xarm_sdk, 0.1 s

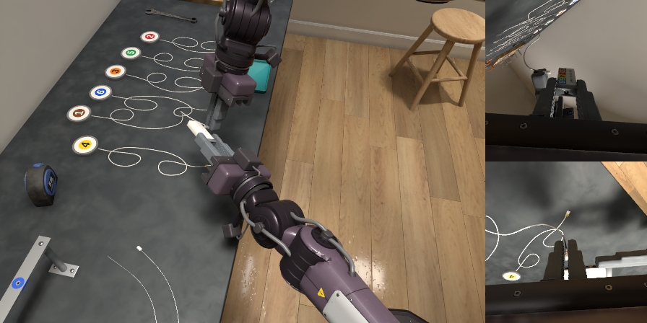R 559 -365 116, 25 27 -93, -61 79 6, 5. L 560 -301 133, 61 -79 -6, 67 48 57, 25. Camera 485 140 649, 2 -61 -79, -100 -7 4
right.set_servo_cartesian([558.8, -365.1, 116.2, 176.1, 21.3, -143.7])
right.set_gripper_position(38)
left.set_servo_cartesian([559.9, -301.4, 132.5, 95.7, 55.0, 42.4])
left.set_gripper_position(189)

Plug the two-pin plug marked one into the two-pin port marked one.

right.set_servo_cartesian([562.3, -362.4, 119.2, 175.7, 21.4, -143.9])
right.set_gripper_position(3)
left.set_servo_cartesian([560.0, -301.5, 132.6, 95.7, 54.9, 42.4])
left.set_gripper_position(2)
